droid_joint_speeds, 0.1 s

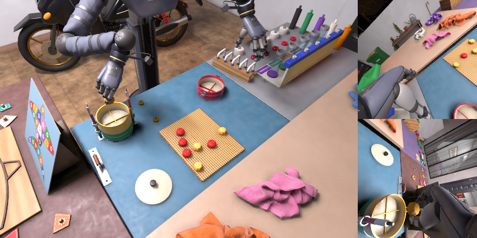R joints 33 53 -29 111 15 -112 49, 492 -449 223, -23 -36 -91, 78 -63 5, 19, tips 15 23 125, 15 71 126, 6 44 67, -10 42 59, -22 41 54. L joints 68 29 -56 95 42 -91 50, 630 126 293, 0 0 -100, -100 0 0, 96, tips 15 12 123, 21 -106 124, 4 -106 125, -13 -107 122, -28 -104 102. Torso joints 719. Base. Camera 1145 -573 818, -53 37 -76, 56 83 1

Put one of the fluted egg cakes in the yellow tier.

[-0.65, 0.19, 0.18, 0.00, -0.04, 0.29, 0.44, 0.95, 0.000, 0.000, 0.000, 0.000, 0.000, 0.000, 0.000, 0.000, 0.000, 0.000, 0.000, 0.000, 0.000, 0.000, 0.000, 0.00, 0.00, 0.00, -0.01, 0.00, 0.00, 0.00, 0.00, 0.000, 0.000, 0.000, 0.000, 0.000, 0.000, 0.000, 0.000, 0.000, 0.000, 0.000, 0.000, 0.000, 0.000, 0.000, 0.000, 0.000, 0.000, 0.00]
